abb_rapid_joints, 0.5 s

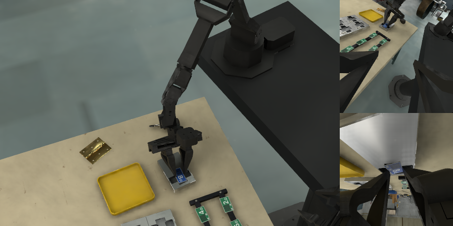R joints 23 26 105 56 34 -107, 486 -191 30, 22 59 -78, -98 13 -18, 24. L joints 39 -6 130 83 31 78, 316 127 170, 20 -82 -53, -97 -25 2, 66. Camera 876 481 1291, -30 -54 -79, -85 52 -4
T_ROB_R: MoveAbsJ [22.7,26.0,104.6,55.7,33.6,-106.9], vmax, fine, tool0;
T_ROB_R: g_MoveTo 24.0;
T_ROB_L: MoveAbsJ [39.1,-6.0,129.8,82.8,31.2,77.9], vmax, fine, tool0;
T_ROB_L: g_MoveTo 66.0;

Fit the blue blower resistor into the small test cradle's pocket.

T_ROB_R: MoveAbsJ [22.4,27.2,103.1,56.0,36.0,-106.4], vmax, fine, tool0;
T_ROB_R: g_MoveTo 14.0;
